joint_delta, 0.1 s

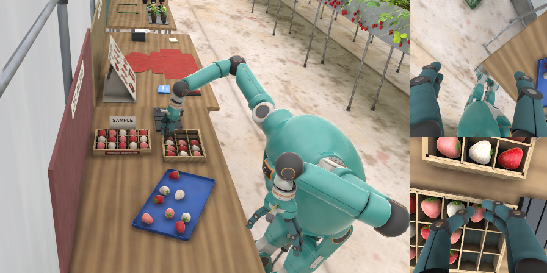R joints 74 117 -58 113 99 -63 109, 442 -489 52, 22 -6 -97, 3 -100 7, 13, tips 0 -16 146, 12 14 147, -12 15 147. L joints 140 111 -87 111 -66 110 -21, 376 412 225, 0 0 -100, 59 -81 0, 126, tips 0 75 145, 12 -74 147, -12 -74 147. Torso joints 395. Camera 905 1157 1027, -32 -81 -50, -94 32 8

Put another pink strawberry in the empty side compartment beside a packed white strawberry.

R499510494494529516390499t500500500i500500500m500498500
